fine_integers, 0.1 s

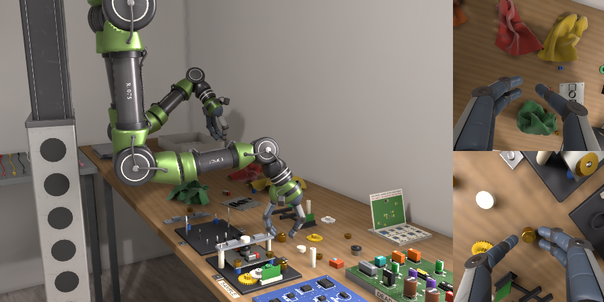R 463 -265 830, -6 4 -100, -86 50 7, 32, tips 0 -25 146, 12 24 147, -12 24 147. L 467 289 1005, 27 5 -96, 29 -96 3, 20, tips 0 20 146, 12 -18 147, -12 -18 147. Base. Camera -59 -1327 1330, 31 92 -22, 95 -32 -2
46313,-26467,83034,15545,-26922,-913,3242,0,-2541,14577,1152,2409,14681,-1152,2414,14663,46738,28913,100487,-30671,-4563,-4382,2050,0,1966,14577,1152,-1794,14700,-1151,-1793,14702,0,0,0

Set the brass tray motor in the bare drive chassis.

46302,-26482,82643,15545,-26935,-899,2169,0,-2025,14578,1152,1809,14681,-1151,1969,14664,46737,28913,100482,-30684,-4568,-4383,2028,0,1942,14570,1151,-1777,14697,-1152,-1803,14698,0,0,0
